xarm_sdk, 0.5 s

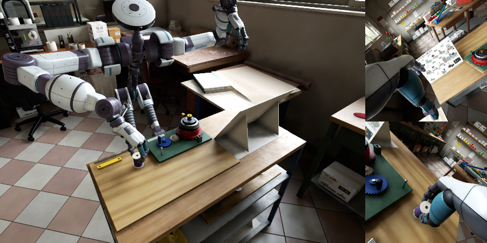R 751 -257 81, 1 -1 -100, 91 42 0, 34, tips 22 28 153, 34 81 155, 9 82 154. L 477 483 424, 0 0 -100, -100 0 0, 119, tips 21 14 152, 30 -130 154, 6 -130 154. Base. Camera 1467 -424 746, -72 41 -56, 49 87 0
right.set_servo_cartesian([751.0, -257.0, 80.9, 179.8, 0.8, 114.6])
right.set_gripper_position(240)
right.move_thumb(21.8, 28.0, 153.2)
right.move_index(34.3, 81.5, 154.8)
right.move_middle(9.3, 82.5, 154.2)
left.set_servo_cartesian([476.9, 483.2, 423.7, 180.0, 0.0, -90.0])
left.set_gripper_position(850)
left.move_thumb(21.5, 13.6, 151.9)
left.move_index(29.9, -129.6, 153.6)
left.move_middle(5.8, -130.1, 154.5)
base.move(0.0, 0.0, 0.0)

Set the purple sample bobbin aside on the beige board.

right.set_servo_cartesian([751.1, -257.0, 69.8, 179.8, 0.8, 114.6])
right.set_gripper_position(130)
right.move_thumb(22.9, 38.6, 151.2)
right.move_index(33.3, 74.7, 153.0)
right.move_middle(9.2, 78.5, 153.0)
left.set_servo_cartesian([476.8, 483.2, 423.7, 180.0, 0.0, -90.0])
